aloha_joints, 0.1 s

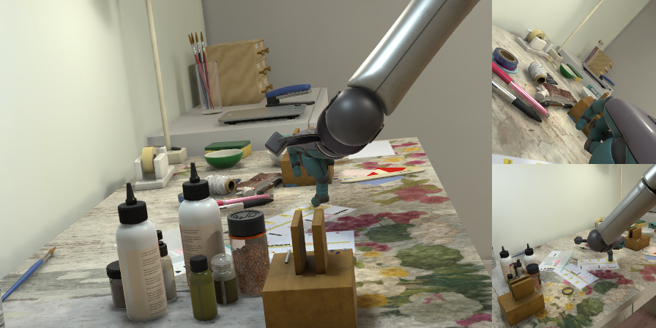R joints -64 73 22 69 71 -65 -52, 377 604 28, 45 7 -89, 85 26 46, 41, tips 15 9 117, 15 86 118, 6 43 75, -10 40 66, -21 39 60. Torso joints 645. Camera -756 688 300, 98 1 -19, -1 -99 -12
[-1.119, 1.266, 0.375, 1.204, 1.247, -1.134, -0.911, 0.43, 0.015, 0.009, 0.117, 0.015, 0.086, 0.118, 0.006, 0.043, 0.075, -0.010, 0.040, 0.066, -0.021, 0.039, 0.060, 0.645]

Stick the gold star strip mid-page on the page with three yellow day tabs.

[-1.122, 1.271, 0.375, 1.207, 1.245, -1.137, -0.904, 0.43, 0.015, 0.008, 0.117, 0.016, 0.086, 0.118, 0.006, 0.043, 0.075, -0.011, 0.040, 0.066, -0.021, 0.039, 0.060, 0.645]
